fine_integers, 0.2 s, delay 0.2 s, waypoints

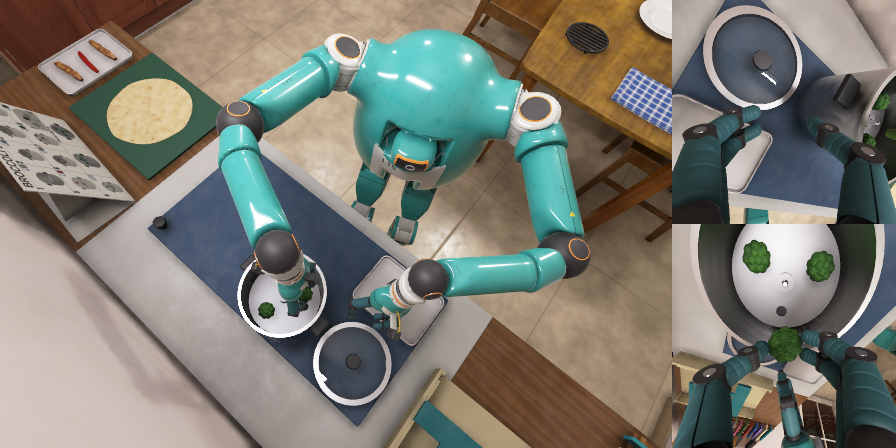R 576 -127 233, 1 15 -99, -99 -13 -3, 33, tips 0 -25 145, 12 27 147, -12 25 146. L 567 20 169, 27 -32 -91, 13 -92 36, 51, tips 0 34 145, 12 -33 147, -12 -33 147. Base. Camera 731 -32 1028, -39 -10 -92, -33 94 4
57619,-12728,23292,-22708,19806,1386,3337,0,-2472,14541,1151,2664,14671,-1152,2487,14644,56670,1950,16950,27570,2557,3516,5064,0,3449,14526,1151,-3333,14664,-1152,-3316,14660,0,0,0

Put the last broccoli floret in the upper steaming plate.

57981,-12835,19551,-21699,21466,1048,1863,0,-1723,14341,1152,1822,14475,-1151,2089,14542,62116,4588,12567,28478,-5995,6777,5075,0,3477,14530,1151,-3355,14663,-1152,-3395,14664,-62,5,-4
